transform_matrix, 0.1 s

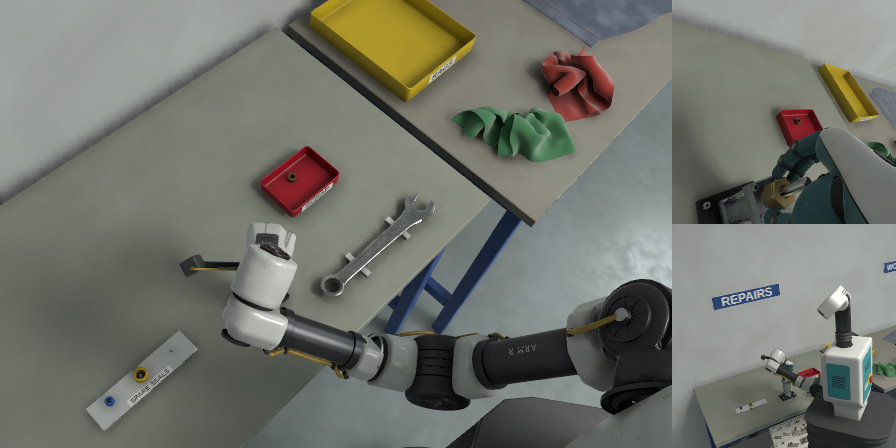R 492 -346 151, 0 0 -100, 12 -99 0, 27, tips 14 25 124, 24 68 125, 5 66 125, -10 41 57, -22 42 51. Base. Camera 408 134 1157, -3 -50 -86, -99 -13 11
matrix: 0.993 0.117 0.000 0.492 0.117 -0.993 -0.003 -0.346 0.000 0.003 -1.000 0.151; gripper: 0.027; thumb: 0.014 0.025 0.124; index: 0.024 0.068 0.125; middle: 0.005 0.066 0.125; ring: -0.010 0.041 0.057; little: -0.022 0.042 0.051
base: 0.000 0.000 0.000

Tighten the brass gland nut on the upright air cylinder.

matrix: 0.858 0.513 -0.003 0.493 0.513 -0.858 0.000 -0.346 -0.003 -0.002 -1.000 0.150; gripper: 0.037; thumb: 0.015 0.020 0.124; index: 0.024 0.072 0.126; middle: 0.005 0.072 0.125; ring: -0.010 0.041 0.060; little: -0.021 0.040 0.055
